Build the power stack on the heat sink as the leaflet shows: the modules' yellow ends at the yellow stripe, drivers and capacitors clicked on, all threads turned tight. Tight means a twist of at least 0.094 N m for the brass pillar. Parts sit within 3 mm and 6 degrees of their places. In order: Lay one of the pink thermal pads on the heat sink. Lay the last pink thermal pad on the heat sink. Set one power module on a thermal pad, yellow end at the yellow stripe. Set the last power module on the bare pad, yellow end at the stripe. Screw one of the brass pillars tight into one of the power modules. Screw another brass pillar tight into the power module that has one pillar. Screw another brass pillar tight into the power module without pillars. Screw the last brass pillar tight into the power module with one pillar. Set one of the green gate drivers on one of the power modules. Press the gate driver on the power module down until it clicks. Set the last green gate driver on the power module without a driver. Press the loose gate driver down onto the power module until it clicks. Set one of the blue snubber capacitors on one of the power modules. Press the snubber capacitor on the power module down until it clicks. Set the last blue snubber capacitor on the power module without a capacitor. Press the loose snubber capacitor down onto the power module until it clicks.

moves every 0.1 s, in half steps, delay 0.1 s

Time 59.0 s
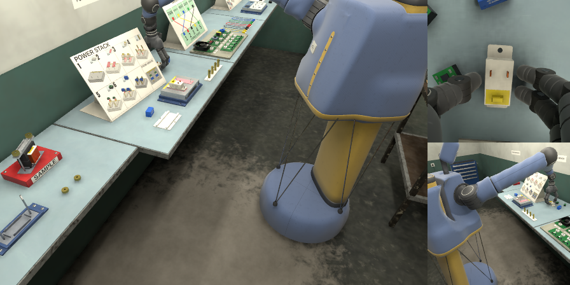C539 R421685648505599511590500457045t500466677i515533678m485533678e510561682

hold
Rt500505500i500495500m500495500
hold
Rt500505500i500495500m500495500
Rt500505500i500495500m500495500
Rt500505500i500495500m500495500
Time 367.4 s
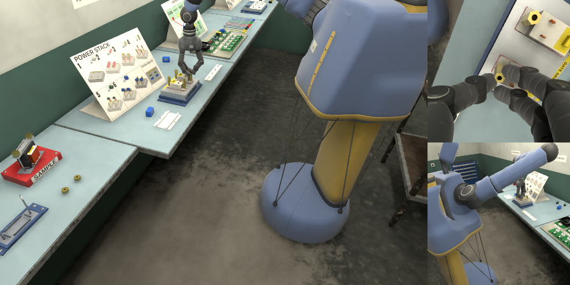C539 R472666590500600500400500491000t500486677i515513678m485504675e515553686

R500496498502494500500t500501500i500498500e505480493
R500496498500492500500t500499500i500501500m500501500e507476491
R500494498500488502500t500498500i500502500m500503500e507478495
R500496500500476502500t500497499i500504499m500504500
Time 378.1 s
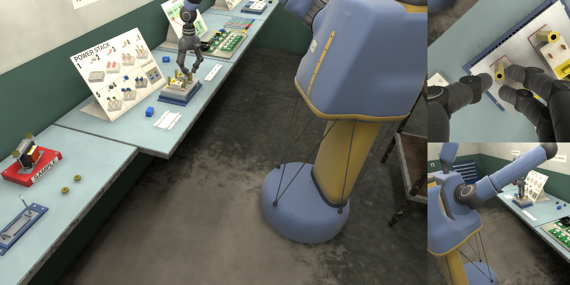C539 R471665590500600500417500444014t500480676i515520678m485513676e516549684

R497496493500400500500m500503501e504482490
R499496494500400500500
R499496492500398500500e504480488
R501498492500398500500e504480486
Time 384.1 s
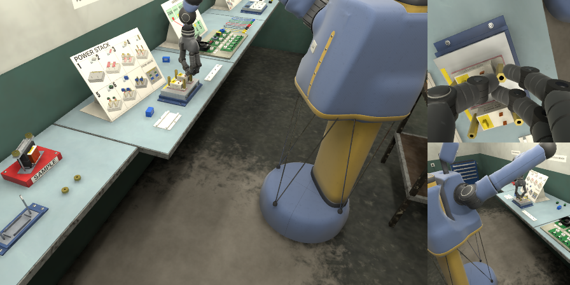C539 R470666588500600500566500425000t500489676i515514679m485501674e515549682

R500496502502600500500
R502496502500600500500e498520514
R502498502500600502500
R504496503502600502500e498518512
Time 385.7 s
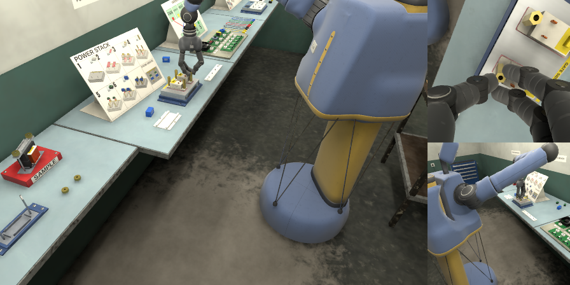C539 R472666590501600500400501491000t500488676i515514679m485501674e515553686

R498496500500496502500t500501500i500499500m500499500e505484495
R498494500502492502500t500499500i500501500m500502500e505478493
R500494500502490500500t500498500i500503500m500503500e505478493
R500494498500482500500t500498499i500504500m500505500e507480493
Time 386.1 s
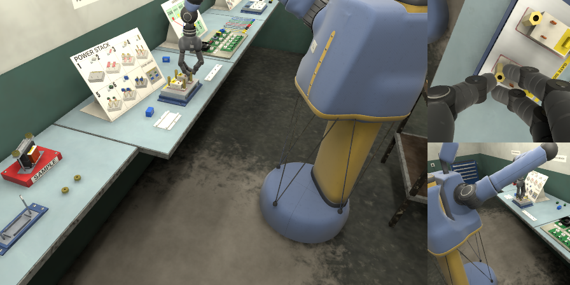C539 R472666590500600500401500489000t500486677i515514679m485501674e516550685

R500496498500470500500t500495499i500507499m500511501
R500496498500450500500t500494499i500504499m500512503
R498496498500426500500i500501499m500511503e503490496
R497496495500410500500t500499500i500499500m500507503
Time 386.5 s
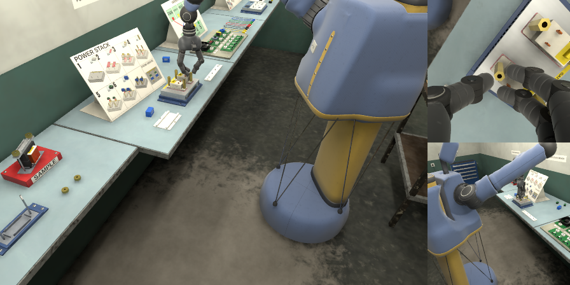C539 R471666591500600500406500467012t500481676i515520678m485511675e517547684

R497496493500406500500
R497498493500408500500m500503501
R497498495498406502500
R499496494498404502500
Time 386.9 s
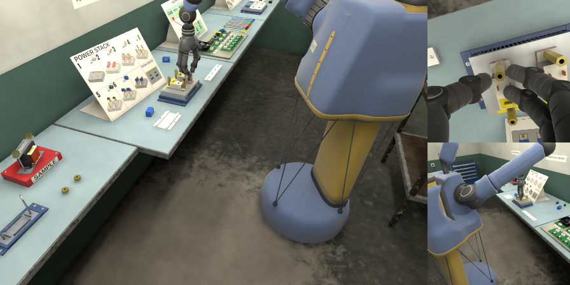C539 R470665590500600500445500416016t500480676i515519678m485518678e517544681

R501496492500400500500e502484488
R501496492500400500500e501480480
R501498492500400500500e502480484
R503498492500400500500e504482486
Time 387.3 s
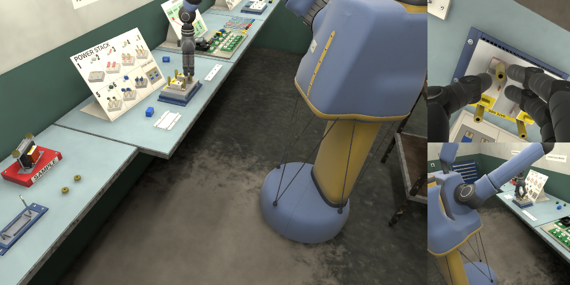C539 R470665589500600500513500401017t500480676i515519678m485519678e518541679

R505496493500398502500e504482485
R505496493500398502500e506482487
R507496495500398500500e506480487
R507498493500398500500
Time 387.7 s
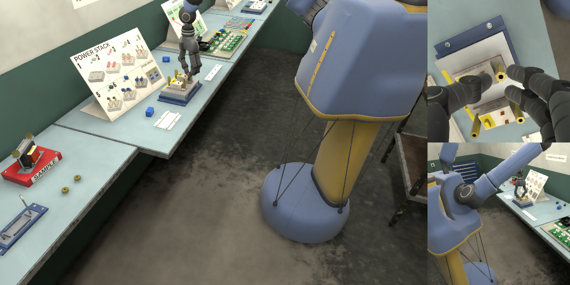C539 R470665588500600500569500428017t500480676i515519678m485519678e520536676

R509498495500396500500e506480485
R509498495498396500500e508478485
R509496497500398500500e510476487
R508496499500400500500e508480487
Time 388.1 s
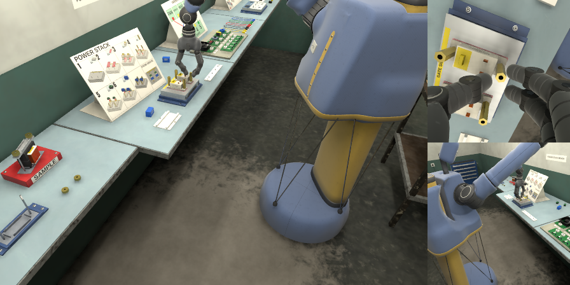C539 R471665587500600500600500504017t500480676i515519678m485519678e521531673

R508496499500400500500e508480487
R508496501498400500500e510478487
R508498501498398500500e510478487
R508498503500398500500e510480487
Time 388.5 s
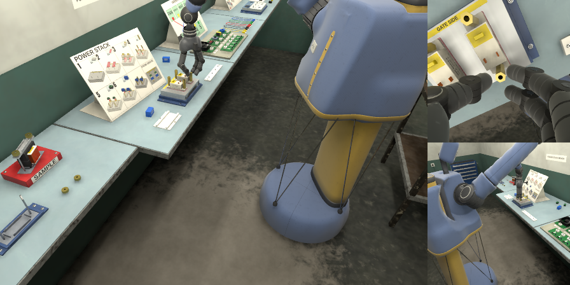C539 R473665587501600500572500569017t500480676i515519678m485519678e524525669

R506496503500400502500e510480485
R505498505500400500500
R503496505500400500500
R503498505498400500500e511480483
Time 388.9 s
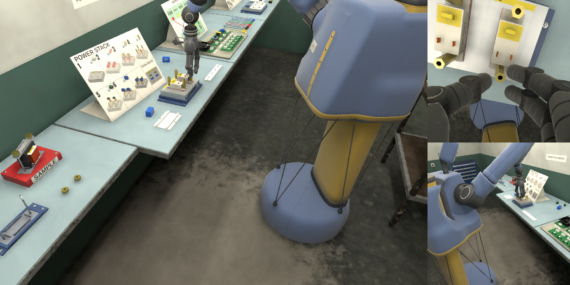C539 R473665588500600500508500600017t500480676i515519678m485519678e527520666

R501498504498400500500
R499496504500410500500e503496496
R500498502500430500500e488524522
R500498502500456500500e485532530
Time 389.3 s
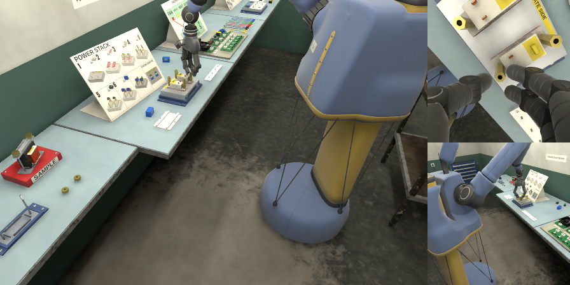C539 R473665589500600500447500585017t500480676i515519678m485519678e529516663

hold
hold
hold
hold
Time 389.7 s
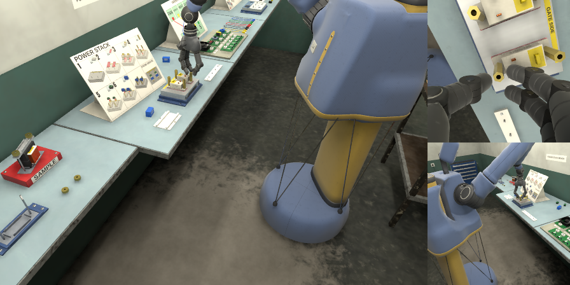C539 R473665590500600500427500568017t500480676i515519678m485519678e527520667

R502498498i500499500m500499500
R502500498500504500500t500504500i500495500m500495500e492514511
R502498498500506500500e489522519
R502498498500508500500t500504500i500495500m500495500e488526522
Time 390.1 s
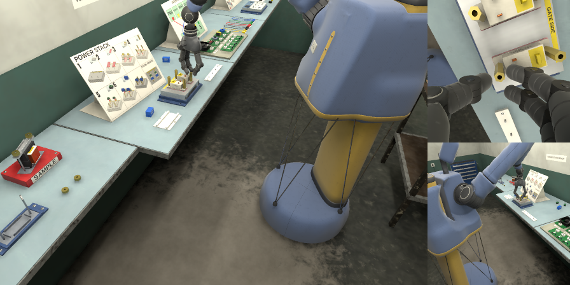C539 R473665590500600500428500569015t500481676i515518678m485518678e527520667

R502498498500508500500t500504500i500495500m500495500e487526520
R503500496500510500500t500504500i500495500m500495500e487528518
R503500496500510500500t500499500i500500499m500495500e487526518
R503500496500512500500t500501500i500498499m500499500e490522513
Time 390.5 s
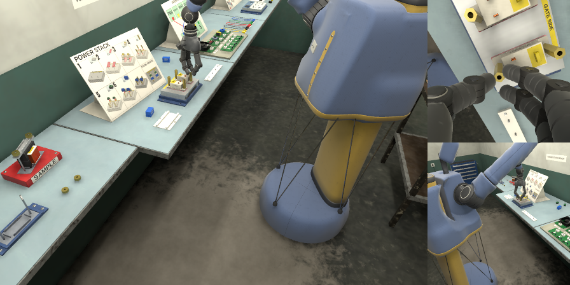C539 R473666590500600500432500573005t500485677i515514679m485511678e525525671

R502500498502516500500t500508497i500492497m500495498
R505500497502522500500t500515493i500487495m500491495
R505498495500530500500t500519491i500484494m500488494
R503498494500556500500
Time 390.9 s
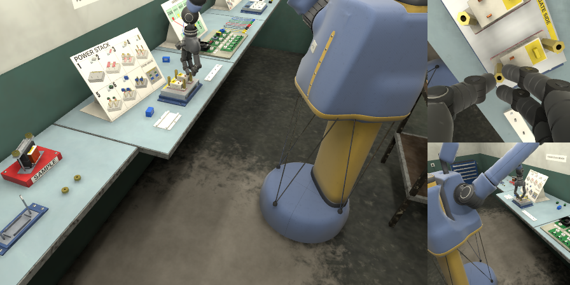C539 R473666589500600500441500581000t500486676i515513678m485506676e524527672

R503498494500584500500i500483493e490522513
R501498494502596500500
R501496494502600500500
R499498494500600500500
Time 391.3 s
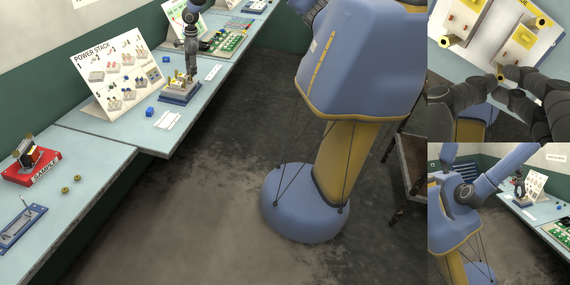C539 R474666589500600500481500598000t500488676i515513678m485501674e522531674

R499498494500600500500e488526512
R499496494500600500500
R497498495502600500500
R497498495502600500500e489526508
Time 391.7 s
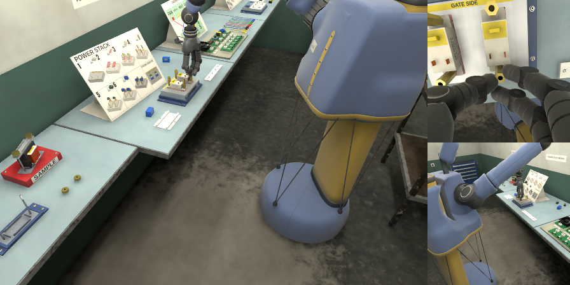C539 R473666587500600500550500586000t500488676i515513678m485500674e520536676

R496496497502600500500
R496496497500602500500e490524511
R496498499500604502500
R496496499500606502500
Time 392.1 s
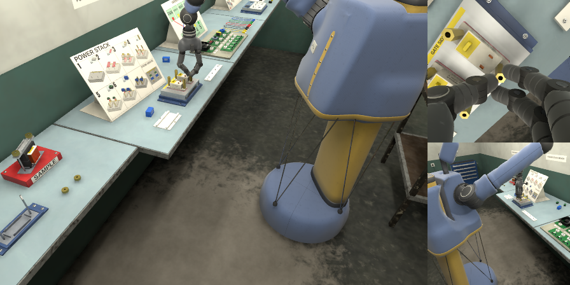C539 R472666587501600500598499522000t500488675i515513678m485500674e518541678

R496496501500606500500e492526511
R496496501500604500500
R498496502502602500500
R497498504502602500500e492524511
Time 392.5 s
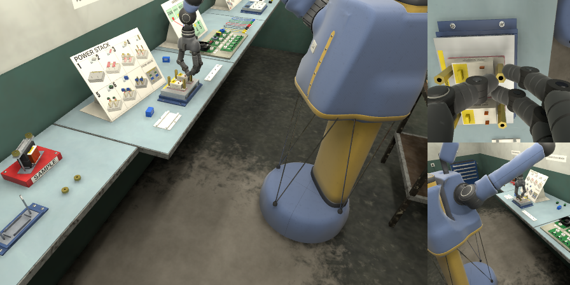C539 R471666587500600500590499457000t500488675i515514678m485500674e516546681

R499498504502600500500
R499496504500600500500e496520512
R501496504500600500500t500515493i500481492
R501496504502600500500
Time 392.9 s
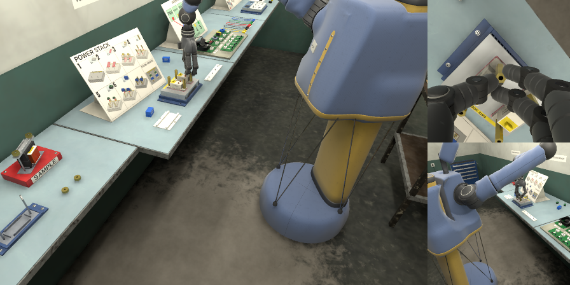C539 R470666588500600500539500408000t500488675i515514678m485500674e515550683

R503496505502600500500e496520510
R504498503502600500500
R506496503502600502500e498518512
R506496503500600502500
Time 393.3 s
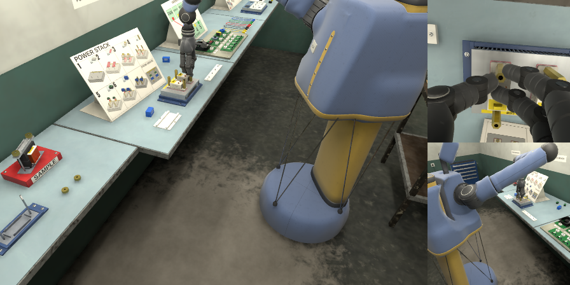C539 R471666590501600500460500409000t500488676i515513678m485500674e514554685

R506498501500600500500e498518510
R506496501500598500500
R506496499502586500500e502494498
R504498499502566500500e508468489
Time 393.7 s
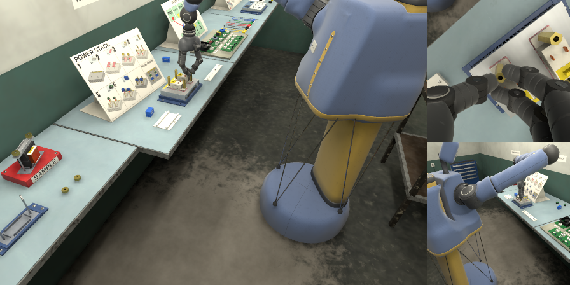C539 R472666590500600499409500458000t500488676i515513678m485500674e514557687

R502496498500540500500e510464489
R502496498500516500500
hold
hold
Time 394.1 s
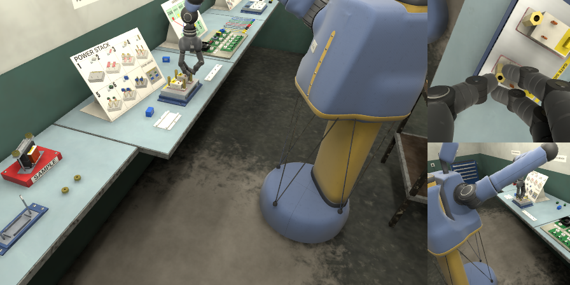C539 R472666590500600500401500490000t500488676i515513678m485500674e516552686

R500496500500496500500t500510495i500488495m500498499
R500494500500494500500t500503499i500497499m500499500
R500492498500492500500t500499500i500501500m500501500
R500492498500488500500t500498500i500502500m500503500
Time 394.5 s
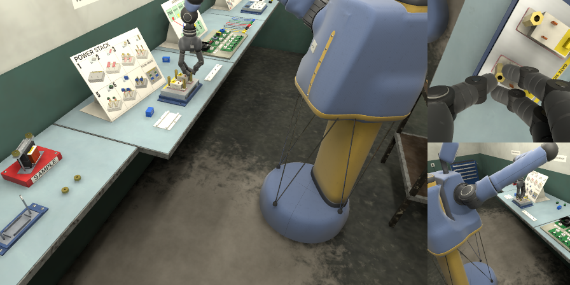C539 R472666590500600500401500488000t500487676i515513678m485500674e516552686

R500492498500476500500t500497500i500503500m500504500
R500494498500460500500t500496499i500505499m500509501
R498496498500434500500t500495500m500512503e503488492
R497498495500412502500t500497500m500512503
